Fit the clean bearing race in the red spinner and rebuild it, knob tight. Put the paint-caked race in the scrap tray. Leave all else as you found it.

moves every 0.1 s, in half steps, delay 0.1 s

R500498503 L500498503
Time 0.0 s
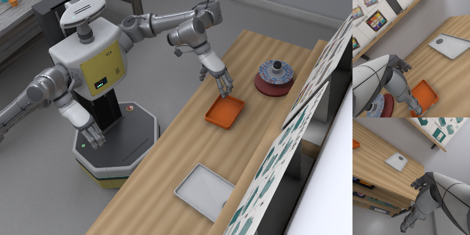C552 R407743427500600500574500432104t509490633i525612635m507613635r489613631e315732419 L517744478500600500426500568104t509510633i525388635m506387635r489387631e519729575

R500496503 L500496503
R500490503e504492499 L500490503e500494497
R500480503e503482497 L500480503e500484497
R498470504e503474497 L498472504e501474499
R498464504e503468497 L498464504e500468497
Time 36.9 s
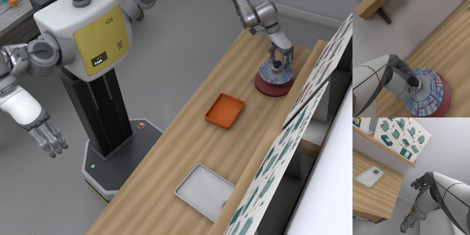C552 R406673376500600500574500432104t509490633i525612635m507613635r489613631e307651407 L591766529499600501425499566027t515470634i525427636m507426635r489433631e525685614

L500498500500404497500t502476492i498516495
L500496500499402499500t502477492m499509497
L500496500500402500500t502477493i497514496
L501496499501400501500t502477493
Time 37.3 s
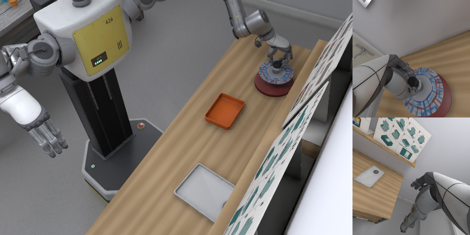C552 R406673376500600500574500432104t509490633i525612635m507613635r489613631e307651407 L591766528500600500400500503027t515470634i526428636m506427635r489433631e528695611

L500496500503402500500t502476492
L500496500503404500500t502475492e534556416
L499496499503422500500t502475492
L499496499503458500500t502475492
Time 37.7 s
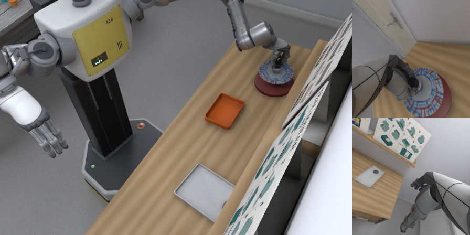C552 R406673376500600500574500432104t509490633i525612635m507613635r489613631e306651407 L591765528500600499421499438027t515471634i525428636m506427635r489433631e534709597

L499496501t502476492
Lt502476492
Lt502476492
L499496501500504500500t501486497i499508498m500504499
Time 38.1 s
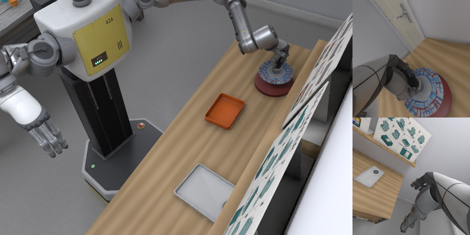C552 R406673376500600500574500432104t509490633i525612635m507613635r489613631e306650408 L591765528500600500429500430027t515471634i525428636m506427635r489433631e536711592

L499496501499510501500t500499500i500501500m500501500
L499496501499528501500t500501500i500499500m500499500r500499500
L499498501500556500500
L499498501500580500500t500500499i500499500m500499500r500498500
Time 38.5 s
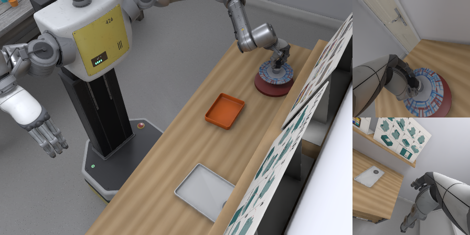C552 R406673376500600500574500432104t509490633i525612635m507613635r489613631e306650408 L591765528500600500422500437030t515473634i525427636m506427636r489433631e535710594

L496498504500594500500i500499500m500499500r500498500e471438571
L497498506499598501500t500503500i500495500m500495500r500495500
L498500504499600501500t499505500r500492500
L499500501497600500500t499504501m500497500r500491500
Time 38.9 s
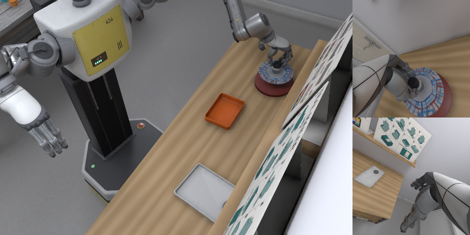C552 R406673376500600500574500432104t509490633i525612635m507613635r489613631e306651408 L591765528499600501400499504035t514475634i525424636m506423636r489429631e530699608

L497498503497600500500t500501500m501500500
L498496504497594500500
L500496503497582500500e499454499
L501498501497572500500
